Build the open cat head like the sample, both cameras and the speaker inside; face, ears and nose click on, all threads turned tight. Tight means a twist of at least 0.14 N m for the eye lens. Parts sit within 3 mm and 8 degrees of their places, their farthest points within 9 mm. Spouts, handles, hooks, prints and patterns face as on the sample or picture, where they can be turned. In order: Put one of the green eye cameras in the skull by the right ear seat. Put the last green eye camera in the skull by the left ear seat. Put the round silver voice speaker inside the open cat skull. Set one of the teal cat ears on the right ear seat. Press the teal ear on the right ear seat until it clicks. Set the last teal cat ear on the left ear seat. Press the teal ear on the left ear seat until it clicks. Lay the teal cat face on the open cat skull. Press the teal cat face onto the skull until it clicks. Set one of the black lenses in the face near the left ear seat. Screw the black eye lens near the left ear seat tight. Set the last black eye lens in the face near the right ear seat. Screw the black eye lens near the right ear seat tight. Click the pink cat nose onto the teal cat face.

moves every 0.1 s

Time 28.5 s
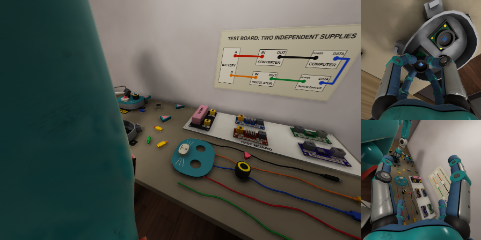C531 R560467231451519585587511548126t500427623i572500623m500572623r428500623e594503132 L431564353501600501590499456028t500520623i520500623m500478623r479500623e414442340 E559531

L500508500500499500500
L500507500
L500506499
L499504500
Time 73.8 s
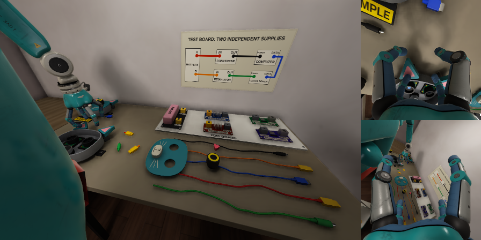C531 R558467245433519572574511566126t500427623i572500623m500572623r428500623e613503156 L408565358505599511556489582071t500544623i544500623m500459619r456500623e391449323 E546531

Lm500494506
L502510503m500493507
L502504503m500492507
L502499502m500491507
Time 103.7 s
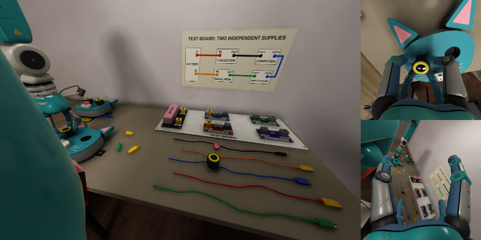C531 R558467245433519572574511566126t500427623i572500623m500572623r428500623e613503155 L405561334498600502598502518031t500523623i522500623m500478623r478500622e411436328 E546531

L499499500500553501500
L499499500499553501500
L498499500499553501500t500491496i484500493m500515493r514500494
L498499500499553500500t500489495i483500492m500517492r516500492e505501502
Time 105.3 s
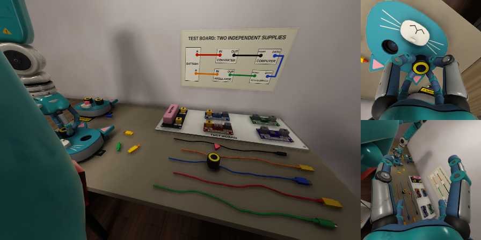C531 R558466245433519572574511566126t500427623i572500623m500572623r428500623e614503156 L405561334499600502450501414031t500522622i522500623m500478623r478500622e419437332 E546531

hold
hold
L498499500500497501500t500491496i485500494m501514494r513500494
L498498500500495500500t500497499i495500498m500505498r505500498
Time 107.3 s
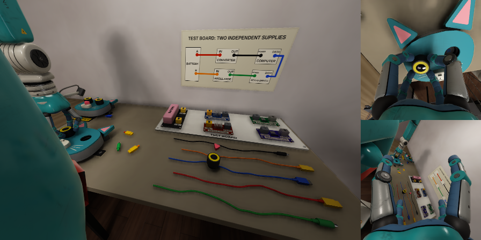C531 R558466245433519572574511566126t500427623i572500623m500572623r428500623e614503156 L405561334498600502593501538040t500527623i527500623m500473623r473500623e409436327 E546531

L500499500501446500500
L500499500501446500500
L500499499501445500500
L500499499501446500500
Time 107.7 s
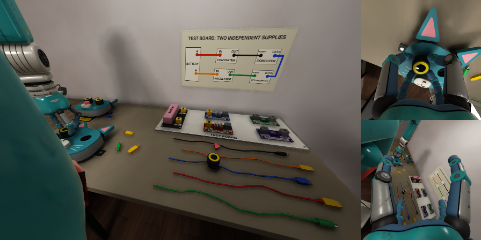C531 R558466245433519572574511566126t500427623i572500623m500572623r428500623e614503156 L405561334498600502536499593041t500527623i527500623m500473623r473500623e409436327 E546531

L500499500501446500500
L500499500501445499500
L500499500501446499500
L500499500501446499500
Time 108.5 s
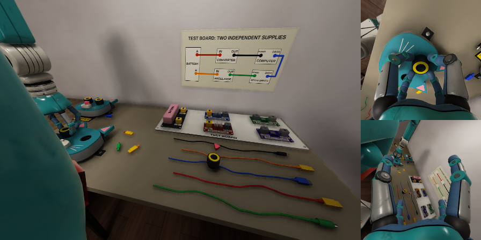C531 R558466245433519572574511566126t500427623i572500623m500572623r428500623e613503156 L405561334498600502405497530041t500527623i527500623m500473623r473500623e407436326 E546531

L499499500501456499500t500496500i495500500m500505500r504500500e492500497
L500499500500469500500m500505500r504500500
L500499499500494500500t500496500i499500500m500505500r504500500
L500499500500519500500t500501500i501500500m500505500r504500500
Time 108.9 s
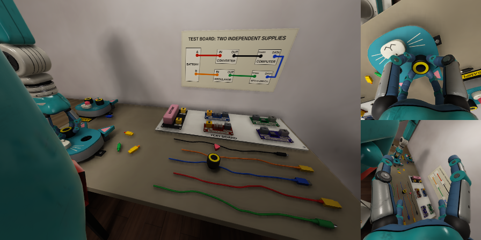C531 R558467245433519572574511566126t500427623i572500623m500572623r428500623e613503155 L404561334498600502401498488033t500524623i524500623m500477624r477500623e406436326 E546531

L500499500499538500500t500499500i498500499m500502499r501500500
L499499499499548501500t500493497i488500495m500511495r509500496
L500499499500552501500t500486494i479500490m500519490r517500491
L500499499500553500500t500483492i475500488m500525487r523500488
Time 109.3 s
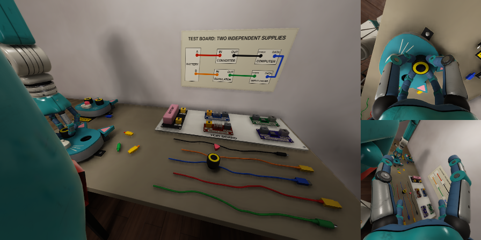C531 R558467245433519572574511566126t500427623i572500623m500572623r428500623e613503155 L405561334498600502414497551031t500523622i523500622m500478623r478500622e407436327 E546531

L499499499499553500500
L499498500499553500500
L500498500499552501500
L499499500499553501500
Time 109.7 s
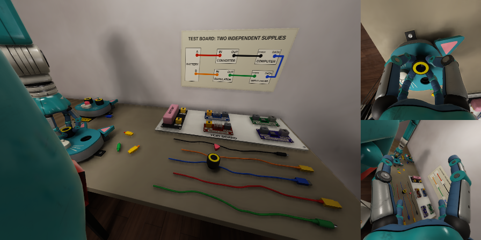C531 R558467245433519572574511566126t500427623i572500623m500572623r428500623e613503155 L405561334498600501476498597030t500522622i522500623m500479623r479500622e409436327 E546531

L499499499499553500500
L499498499500553500500
L499499499500552500500
L499499500499552500500
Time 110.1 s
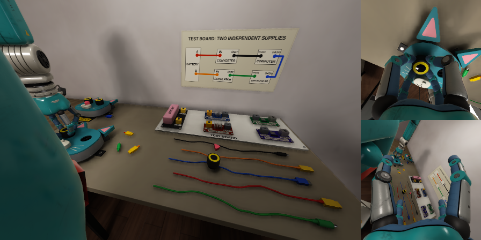C531 R558467245433519572574511566126t500427623i572500623m500572623r428500623e613503155 L405562334498600502552499585030t500522622i522500623m500479623r479500622e409436328 E546531

L499498500499553501500
L499499500499553501500
L499499499499552500500
L499499499499553500500
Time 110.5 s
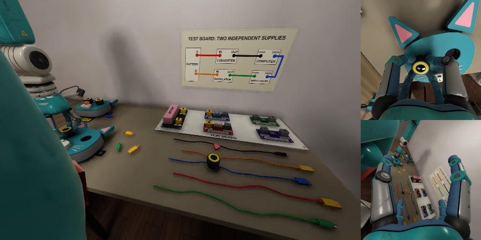C531 R558467245433519572574511566126t500427623i572500623m500572623r428500623e613503155 L405562334498600502597502523030t500522622i522500623m500479623r479500622e410436328 E546531

L499499499499553500500
L499498500499553501500
L499498500499553501500e502500500
L499499500499552500500
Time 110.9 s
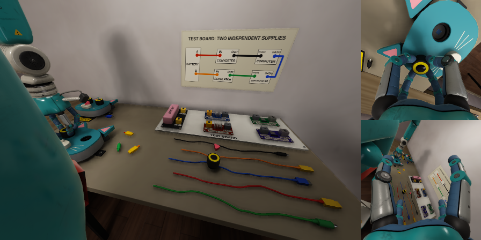C531 R558466245433519572574511566126t500427623i572500623m500572623r428500623e613503155 L405561334498600502585503447030t500522622i522500623m500479623r479500622e411436328 E546531

L499499500499553500500
L498499500499553501500
L498498500499553501500
L499498500499553501500
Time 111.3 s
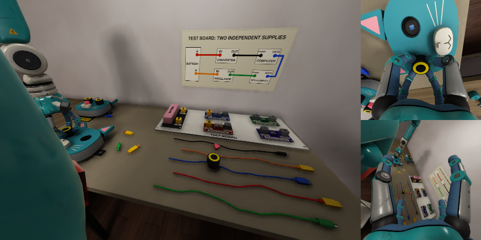C531 R558466245433519572574511566126t500427623i572500623m500572623r428500623e613503156 L405561334498600502522502402030t500522622i522500623m500479623r479500622e412436329 E546531

L498498500500553500500
L498498500499551500500
L498499500499543501500
L498499500500532501500e513501506
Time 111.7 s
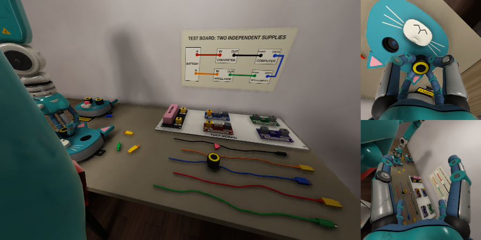C531 R558466245433519572574511566126t500427623i572500623m500572623r428500623e614503156 L405561334499600502451501413030t500522622i522500623m500479623r479500622e418437331 E546531

L498498500500517501500
hold
hold
hold
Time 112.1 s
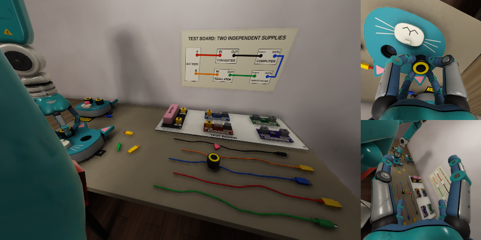C531 R558466245433519572574511566126t500427623i572500623m500572623r428500623e613503156 L405561334499600502437501422030t500522622i522500623m500479623r479500622e419437332 E546531

L499499500500497501500t500488494i482501492m500518491r517501492
L499499500500495501500t500496499i493500498m500507498r506500498
L498499500500493500500t500501500i501500500m500499500r499500500
L498499500500491500500t500502500i502500500m500498500r498500500
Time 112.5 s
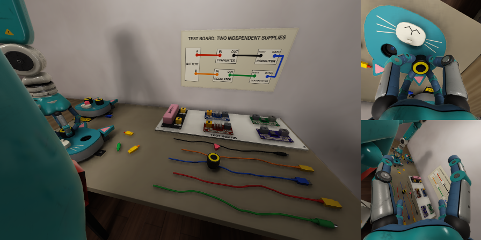C531 R558466245433519572574511566126t500427623i572500623m500572623r428500623e613503156 L405561334498600502441501419032t500523623i523500623m500477623r478500623e418437331 E546531

L498499500501483500500t500503500i503500500m500497500r497500500
L499499499501473500500
L500499500501461500500t500501500
L500499500501452500500
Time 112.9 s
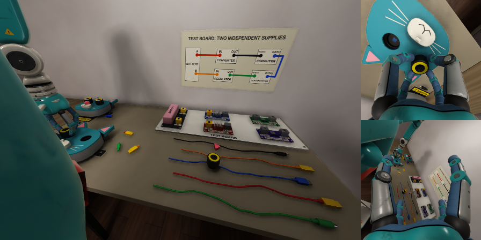C531 R558466245433519572574511566126t500427623i572500623m500572623r428500623e613503156 L404561334498600502476502403038t500526623i526500623m500474623r475500623e415437330 E546531

L500499500501448499500
L500499499501447499500m500498500r499500500
L500499500501448499500
L500499500501447500500t500501500r498500500
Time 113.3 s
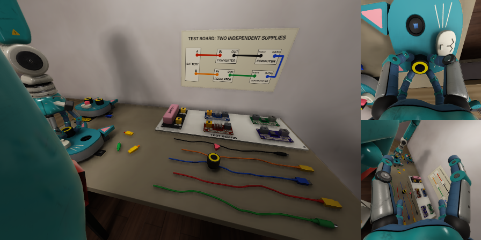C531 R558466245433519572574511566126t500427623i572500623m500572623r428500623e613503156 L404561334498600502552503415039t500526623i527500623m500473623r474500623e411436328 E546531

L500498500501448500500
L500498499501448500500i501500500
L501499499501447499500t500501500
L500499500501448499500
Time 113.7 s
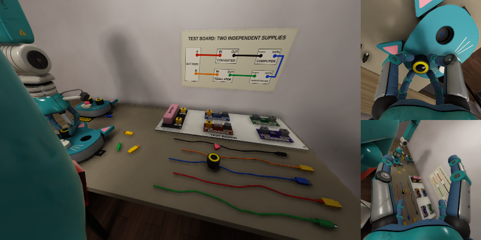C531 R558466245433519572574511566126t500427623i572500623m500572623r428500623e613503156 L405561334498600502597503476041t500527623i527500623m500473623r473500623e410436328 E546531

L500499500501447500500
L500499500501448500500
L500499500501448500500
L500499499501448499500
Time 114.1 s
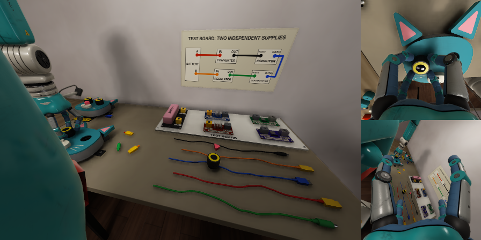C531 R558466245433519572574511566126t500427623i572500623m500572623r428500623e613503156 L405561334497600502585501552041t500527623i528500623m500473623r473500623e410436328 E546531

L500499499501447499500
L500499500501447500500
L499499500500448500500
L500499500501448500500
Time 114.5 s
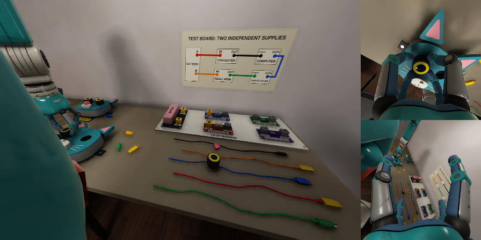C531 R558466245433519572574511566126t500427623i572500623m500572623r428500623e613503156 L404561334498600501524499597041t500527623i528500623m500473623r473500623e409436327 E546531

L500499500501447500500
L499499500501447499500
L500499500501448499500
L500499500501447500500
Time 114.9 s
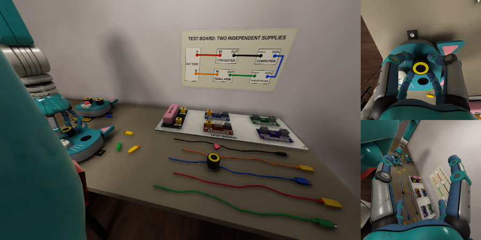C531 R558466245433519572574511566126t500427623i572500623m500572623r428500623e613503156 L405561334498600502447498585041t500527623i528500623m500473623r473500623e408436327 E546531

L500499500500447500500
L500499500500447499500
L500498500501448499500
L500499500501450500500t500497501i496500500m500505500r503500501
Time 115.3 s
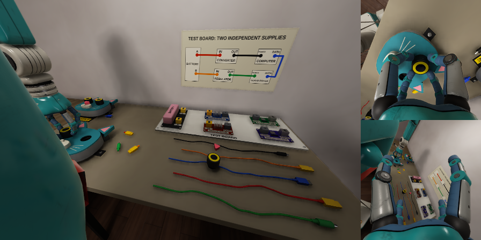C531 R558466245433519572574511566126t500427623i572500623m500572623r428500623e613503155 L404561334498600502403498523041t500527623i528500623m500473623r473500623e407436326 E546531

L500499499500457500500t500496500i495500500m500506500r504500500e490501495
L499499499500470500500t500495500i495500500m500506500r505500500
L500499500500494499500t500495500i495500500m500506500r506500500
L500499500500518500500t500500499i500500499m500501500r505500500
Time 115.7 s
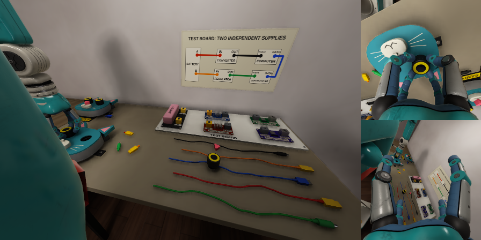C531 R558466245433519572574511566126t500427623i572500623m500572623r428500623e614503156 L405561334499600501402499481033t500524624i524500624m500477624r477500623e404436325 E546531

L500499500500536501500t500496498i494500498m500507497r505500498
L500499500500546500500t500489495i484500493m500517492r514500493
L499499499499550500500t500484493i477500489m500523488r520500489
L499499499499552501500t500487495i481500492m500518492r516500493
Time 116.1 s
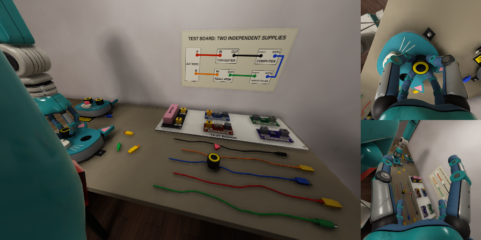C531 R558466245433519572574511566126t500427623i572500623m500572623r428500623e614503156 L405561334498600501409498542031t500523623i523500623m500479623r479500623e407436326 E546531

L499499499500551501500r515500493
L499499500500551500500t500487494i480500491m500519491r516500492
L499499500499551500500t500485493i478500489m500521489r518500490
L499499500499552501500t500484492i476500488m500523488r521500489
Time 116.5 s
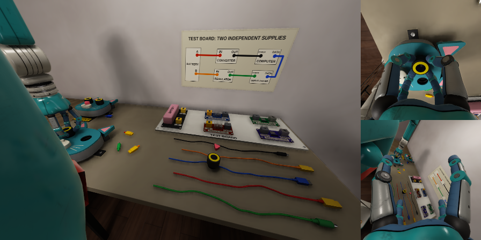C531 R558466245433519572574511566126t500427623i572500623m500572623r428500623e614503156 L405562334499600501462498592030t500524623i523500623m500480623r479500622e408436327 E546531

L499499501500554501500t500482491i475500487
L500499501500555500500i477500488r522500489
L500499502500556500500
L501499501499554500500i479501489r524501488
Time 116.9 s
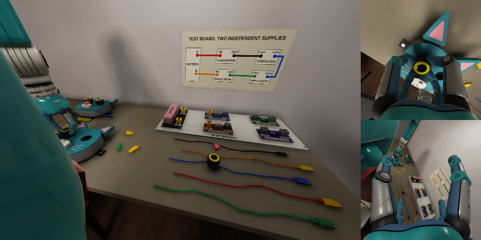C531 R558466245433519572574511566126t500427623i572500623m500572623r428500623e614503156 L404562334498600502534499594030t500524623i520500622m500480622r477500623e409437327 E546531

L502499501499547500500t500482492i481501490r526501487
L502499499499536500500i482501491m500524488r527501486
L501499500500523500500i480501490r525501488
Li482501490m500523488r526501486
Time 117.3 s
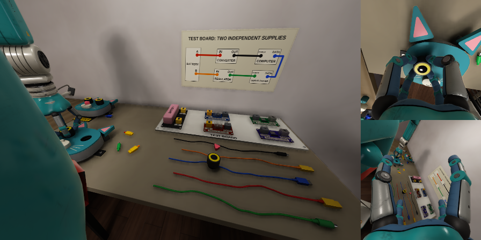C531 R558466245433519572574511566126t500427623i572500623m500572623r428500623e614503156 L404562335498600502573501569029t500522622i519500622m500480623r475500623e409436328 E546531

Li482501491m499523488r527501487
Li482501491m499524487r527501486
Lt500488495i486501494m499519491r521501491
Lt500496499i495500499m500507498r508500498
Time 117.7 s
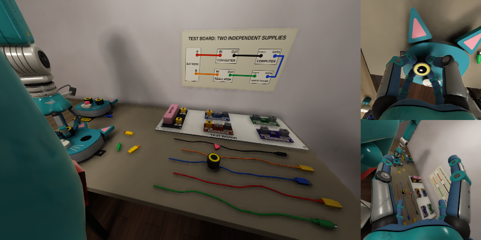C531 R558466245433519572574511566126t500427623i572500623m500572623r428500623e614503155 L404562335498600502574501567030t500521622i519500622m500478623r475500623e409436328 E546531

Lt500501500i501500500m500499500r499500500
L501499497t500503500i502500500m500499500r498500500
Lt500503500i503500500m500498500r498500500
hold
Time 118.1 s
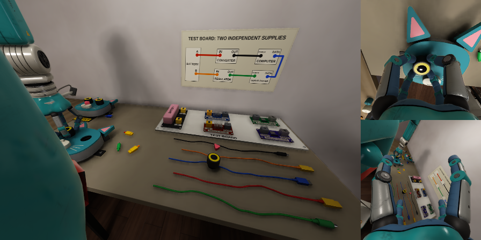C531 R558466245433519572574511566126t500427623i572500623m500572623r428500623e613503156 L404562334498600502576501565036t500525623i523500622m500476624r473500624e409436328 E546531

hold
Li500500499
L500498500
L500494500i499500499
L500489500
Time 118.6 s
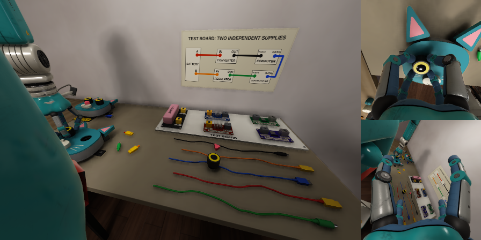C531 R558466245433519572574511566126t500427623i572500623m500572623r428500623e613503156 L405561334498600502576501564037t500525623i524500622m500475624r472500624e409436327 E546531

L502483500
L503481500500499500500i501500500m500499499
L502487501i502500501m500498500
Lt500501500i503500501r501500499
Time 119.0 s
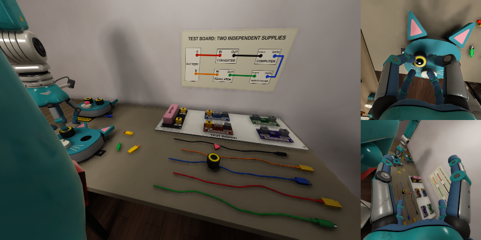C531 R558466245433519572574511566126t500427623i572500623m500572623r428500623e613503156 L405554335498600502576500565037t500525623i524500622m500475623r472500624e412430324 E546531

hold
Li502500501m500499500
L500499499501500500500t500501500
hold
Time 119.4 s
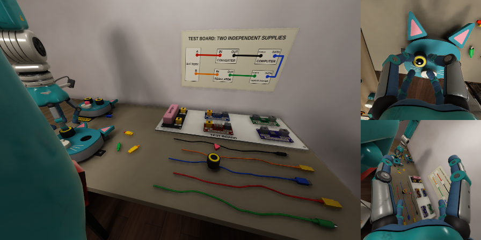C531 R558466245433519572574511566126t500427623i572500623m500572623r428500623e613503156 L406555335498600502576500565040t500526623i526500623m500473624r473500623e412430324 E546531

L500499500e505500503
Le506501503
hold
hold
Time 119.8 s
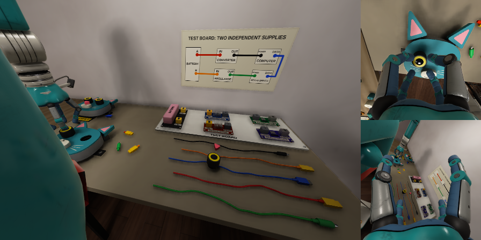C531 R558466245433519572574511566126t500427623i572500623m500572623r428500623e613503156 L405554335497600502576501565040t500527623i527500623m500473624r473500623e413430325 E546531

Le504500503
L500499500
Le506501503
Le509501504
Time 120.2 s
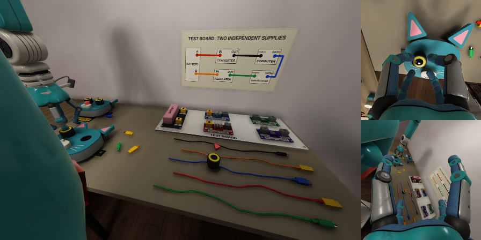C531 R558466245433519572574511566126t500427623i572500623m500572623r428500623e613503156 L406554335497600502576501565040t500527623i527500623m500473624r473500623e415430326 E546531

L507497503501497500500t500504501i504500500m500496500r496500501
L523495510502491500500
L539495514503485500500t500503500r497500500e493497495
L550497516503480500500r498500500e475505494
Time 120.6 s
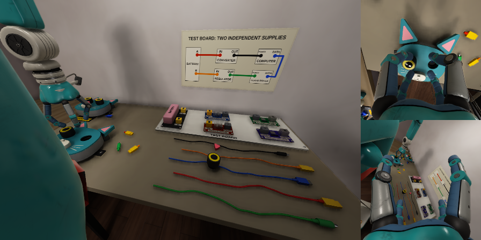C531 R558466245433519572574511566126t500427623i572500623m500572623r428500623e613503156 L415553338497600504567499574047t500530624i530500623m500470624r470500624e416429325 E546531

L556498517504478499500
L556498515505477498500
L555498513506478497500
L544498509506481496500
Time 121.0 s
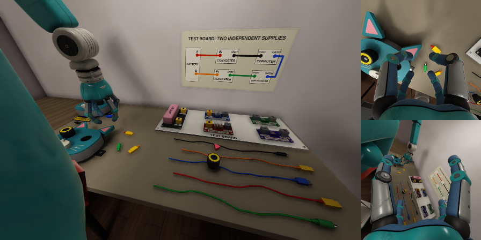C531 R558467245433519572574511566126t500427623i572500623m500572623r428500623e613503156 L439553345497599511540491591048t500531623i531500623m500469624r469500623e403439326 E546531

L530498506505486496500e459557499
L522498503503489497500
L522498502502490497500e470572495
L523499501502490497500e487560499
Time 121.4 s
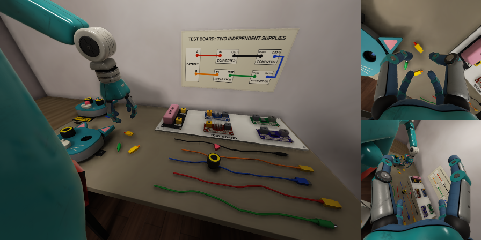C531 R558467245433519572574511566126t500427623i572500623m500572623r428500623e614503156 L451553347500599516521484597048t500531623i531500623m500469624r469500623e388466325 E546531

L530499500503487496500
L543499498503481493500
L553499495503476490500
L556499492502474488500
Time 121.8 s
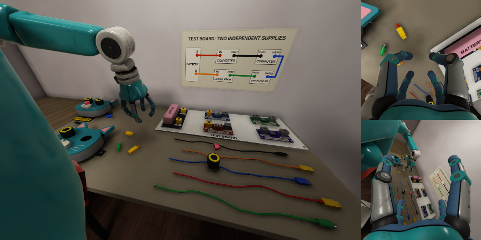C531 R558466245433519572574511566126t500427623i572500623m500572623r428500623e614503155 L469553346506598521492479597048t500531623i531500623m500469624r469500623e394491329 E546531

L554498488501474488500
L551498483499474487500e541551504
L549498479497475487500e542548499
L547498475495475487500
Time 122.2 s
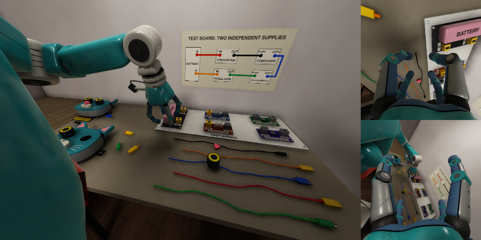C531 R558466245433519572574511566126t500427623i572500623m500572623r428500623e613503156 L491552340515596524453485587048t500531623i531500623m500469624r469500623e412513331 E546531

L546498471493475489500
L544499466490474492500e551530495
L543500463487474496500e555515502
L541501460484475502500e558499509
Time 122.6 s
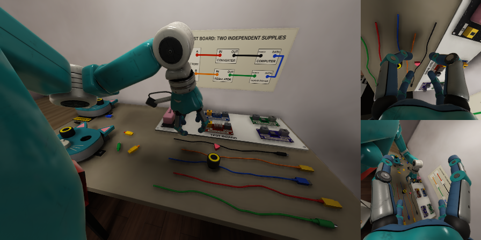C531 R558466245433519572574511566126t500427623i572500623m500572623r428500623e613503156 L511552326519596518423503563048t500531623i531500623m500469624r469500623e434525330 E546531

L536504460485477507500e557492509
L528509465487480510500e551492504
L519514474490485511500e537493501
L509515486494492508500e521493502
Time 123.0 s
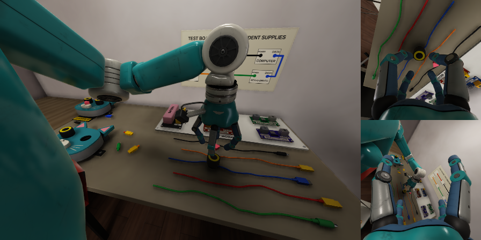C531 R558466245433519572574511566126t500427623i572500623m500572623r428500623e613503156 L523557311503600503407502537048t500531623i531500623m500469624r469500623e455522333 E546531

L503514494497497504500e508493503
L500511498e501494504
L500506500e499496503
L499502500
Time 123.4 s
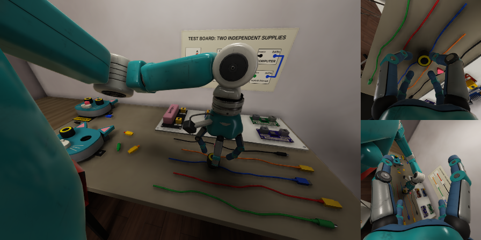C531 R558466245433519572574511566126t500427623i572500623m500572623r428500623e613503156 L524562310499600501406499535048t500531623i531500623m500469624r469500623e458519334 E546531

hold
hold
L499500501
L499502503501500500500
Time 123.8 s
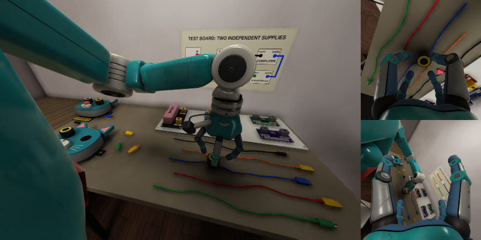C531 R558466245433519572574511566126t500427623i572500623m500572623r428500623e613503156 L524563310500600501406499535048t500531623i531500623m500469624r469500623e457519334 E546531

L499505504
L498508505501500500500
L498510504
L499511501
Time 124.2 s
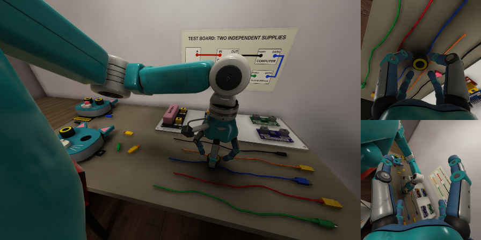C531 R558466245433519572574511566126t500427623i572500623m500572623r428500623e613503156 L523567312499600502406499535048t500531623i531500623m500469624r469500623e456520334 E546531

L500509499
L500506499
hold
hold
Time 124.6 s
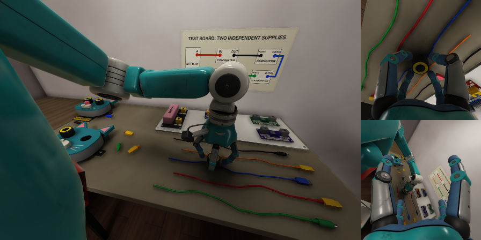C531 R558466245433519572574511566126t500427623i572500623m500572623r428500623e613503156 L524569312499600502406499535048t500531623i531500623m500469624r469500623e455521333 E546531

L500499500t500496500i495500500m500505500r505500500
Lt500495500m500506500r506500500
Lt500495500i495500500m500506500
Lt500495500i495500500m500506500r506500500
